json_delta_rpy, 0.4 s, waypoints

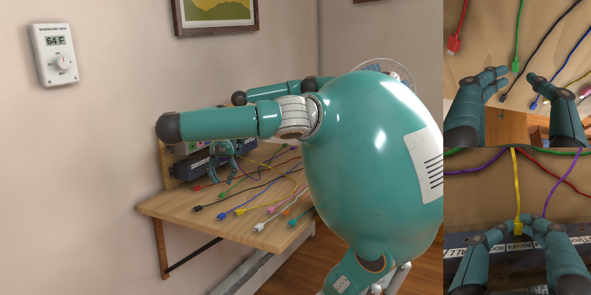R 597 11 73, 6 14 -99, -31 95 11, 8, tips 0 -12 145, 12 11 146, -12 15 147. L 402 235 66, -4 11 -99, -88 -47 -2, 29, tips 0 24 145, 12 -22 146, -12 -23 146. Base. Camera -639 984 553, 78 -57 -27, -61 -79 -9

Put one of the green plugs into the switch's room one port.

{"right": {"position": {"x": 13.1, "y": 3.9, "z": 0.5}, "rotation": {"roll": 0.1, "pitch": -0.3, "yaw": 0.0}, "grip": 0.00, "thumb": {"thumb_x": 0.0, "thumb_y": 16.4, "thumb_z": -7.1}, "index": {"index_x": 0.0, "index_y": -11.5, "index_z": -4.5}, "middle": {"middle_x": 0.0, "middle_y": -13.3, "middle_z": -5.2}}, "left": {"position": {"x": 0.5, "y": 0.4, "z": -0.1}, "grip": 0.24, "thumb": {"thumb_x": 0.0, "thumb_y": 0.7, "thumb_z": -0.3}, "index": {"index_x": 0.0, "index_y": -0.4, "index_z": -0.1}, "middle": {"middle_x": 0.0, "middle_y": -0.6, "middle_z": -0.1}}, "base": {"forward": 0.1, "left": 0.0, "turn_left": 0.0}}
